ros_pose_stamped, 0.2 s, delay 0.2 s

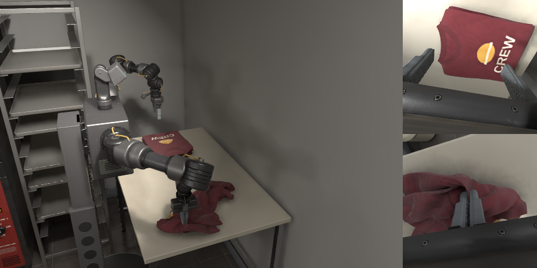R 319 -342 82, 0 0 -100, -100 -1 0, 3. L 382 445 301, 0 0 -100, -1 100 0, 110. Base. Camera -16 -1478 1079, 31 85 -43, 94 -34 1
right_pose: {position: {x: 0.3188, y: -0.3418, z: 0.0823}, orientation: {x: 0.711, y: -0.703, z: 0.000, w: 0.000}}
right_gripper: {position: 0.0030}
left_pose: {position: {x: 0.3823, y: 0.4451, z: 0.3012}, orientation: {x: -0.004, y: 1.000, z: -0.001, w: 0.001}}
left_gripper: {position: 0.1100}
base: {forward: 0.0000, left: 0.0000, turn_left: 0.000}

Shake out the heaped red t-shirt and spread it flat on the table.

right_pose: {position: {x: 0.3240, y: -0.3370, z: 0.0902}, orientation: {x: 0.729, y: -0.685, z: 0.000, w: 0.000}}
right_gripper: {position: 0.0000}
left_pose: {position: {x: 0.3822, y: 0.4453, z: 0.3012}, orientation: {x: -0.004, y: 1.000, z: -0.001, w: 0.001}}
base: {forward: 0.0000, left: 0.0000, turn_left: 0.001}
